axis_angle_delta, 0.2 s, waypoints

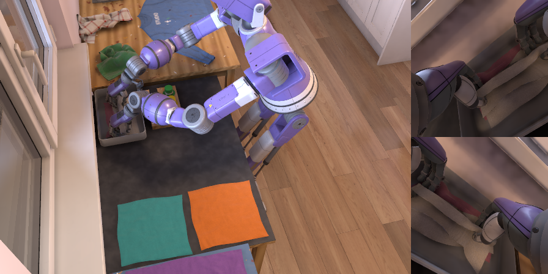R 617 -176 8, 4 0 -100, 100 6 4, 21, tips 15 28 124, 21 63 126, 4 66 125, -13 65 122. L 618 -13 8, -2 0 -100, -100 8 2, 27, tips 15 -25 124, 21 -67 125, 4 -66 125, -13 -68 121. Base. Camera 519 1186 1392, -14 -61 -78, -97 23 -1

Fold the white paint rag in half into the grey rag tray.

right position: 0.0 0.0 0.0; gripper: 1.3; thumb: 0.0 0.4 0.0; index: 0.0 -0.6 0.0; middle: 0.0 -0.4 0.1; ring: 0.0 -0.5 0.0
left position: 0.0 0.0 0.0; rotation: 0.74 -0.09 0.67 0.2; gripper: 1.9; thumb: 0.0 -0.4 0.0; index: 0.0 0.4 0.0; middle: 0.0 0.5 0.0; ring: 0.0 0.4 0.0
base: 0.0 0.0 0.0
